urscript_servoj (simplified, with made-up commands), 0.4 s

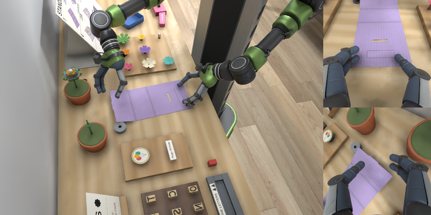R joints 17 -13 96 63 -78 46, 477 -183 867, 59 22 -78, 9 -97 -21, 56, tips 0 -37 146, 12 36 146, -12 36 146. L joints -15 -32 98 63 -65 11, 290 26 821, 59 -49 -64, -69 -72 -9, 80, tips 0 49 146, 12 -48 147, -12 -48 147. Torso joints 737. Base. Camera 861 269 1564, -50 -30 -81, -55 83 4
right: servoj([0.2887, -0.2350, 1.6830, 1.1070, -1.3642, 0.8103])
right: rq_move(142)
right: set_thumb([0.000, -0.037, 0.146])
right: set_index([0.012, 0.036, 0.146])
right: set_middle([-0.012, 0.036, 0.146])
left: servoj([-0.2634, -0.5602, 1.7178, 1.1044, -1.1282, 0.2002])
left: rq_move(94)
left: set_thumb([0.000, 0.049, 0.146])
left: set_index([0.012, -0.048, 0.147])
left: set_middle([-0.012, -0.048, 0.147])
set_torso([0.737])
set_base([0.000, 0.000, 0.0000])

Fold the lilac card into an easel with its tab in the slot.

right: servoj([0.2900, -0.2304, 1.6757, 1.1065, -1.3645, 0.8087])
right: set_thumb([0.000, -0.037, 0.145])
left: servoj([-0.2672, -0.5509, 1.6895, 1.1084, -1.1164, 0.1885])
left: rq_move(90)
left: set_thumb([0.000, 0.051, 0.146])
set_torso([0.736])
set_base([0.000, 0.000, -0.0001])
